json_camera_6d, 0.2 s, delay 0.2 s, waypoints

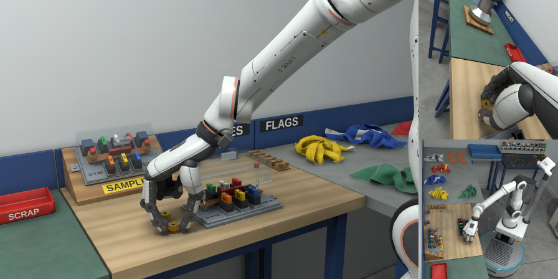R -75 175 871, 2 97 25, -99 -1 11, 21, tips 22 44 176, 34 87 178, 9 87 178, -14 57 93, -31 55 85. Base. Camera 415, -2 -97 -26
{"arm": {"position": [-0.075, 0.175, 0.871], "rotation": [-0.108, 0.252, -0.962, -0.994, -0.008, 0.110], "gripper": 0.021, "thumb": [0.022, 0.044, 0.176], "index": [0.034, 0.087, 0.178], "middle": [0.009, 0.087, 0.178], "ring": [-0.014, 0.057, 0.093], "little": [-0.031, 0.055, 0.085]}, "base": [0.000, 0.000, 0.000]}

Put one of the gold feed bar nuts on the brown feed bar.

{"arm": {"position": [-0.075, 0.174, 0.871], "rotation": [-0.106, 0.257, -0.961, -0.994, -0.014, 0.106], "gripper": 0.016, "thumb": [0.022, 0.047, 0.176], "index": [0.033, 0.083, 0.178], "middle": [0.009, 0.083, 0.178], "ring": [-0.014, 0.057, 0.094], "little": [-0.030, 0.055, 0.085]}, "base": [0.000, 0.000, 0.000]}
